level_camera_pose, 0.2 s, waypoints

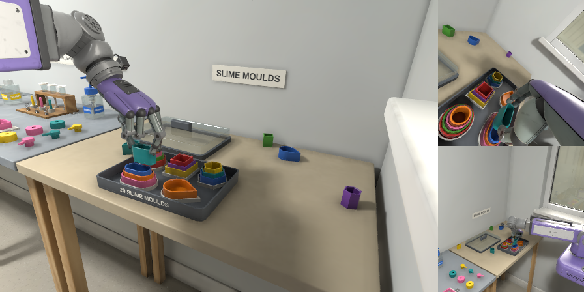R -146 200 496, 2 100 1, 91 -1 -41, 45, tips 15 16 122, 24 76 123, 7 77 123, -8 28 67, -17 31 59. Base. Camera 293, 1 37 93, 100 -3 0
R464550374502600501591499459045t500500500i500500500m500500500r500500500l500500500 B500500500

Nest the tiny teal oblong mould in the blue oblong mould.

R460552374500600500591500459031t500506499i500495499m500498499r500500499l500500501
